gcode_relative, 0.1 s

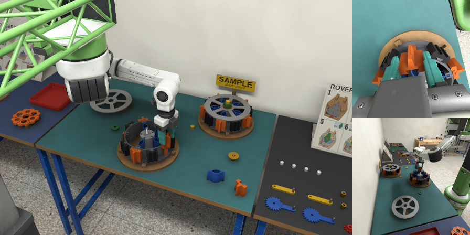R 604 -117 131, 0 0 -100, -96 28 0, 45. Base. Camera -287 -543 984, 73 32 -60, 40 -92 0

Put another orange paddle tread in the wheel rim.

G91 G1 X-0.3 Y0.3 Z-2.9 A0.0 B0.0 C0.0 S33.1
